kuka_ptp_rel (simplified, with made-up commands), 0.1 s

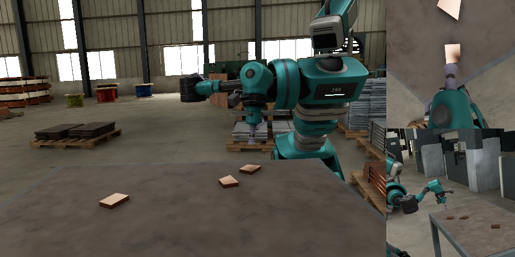R joints 22 90 15 143 79 -91 -96, 379 -348 922, 26 -12 -96, -52 -85 -3, 40. Torso joints 353. Camera 1122 -508 1127, -98 1 -20, 2 100 -5

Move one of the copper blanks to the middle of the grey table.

PTP_REL {A1 -0.02, A2 -0.08, A3 0.04, A4 -0.02, A5 -0.03, A6 -0.06, A7 -0.05}
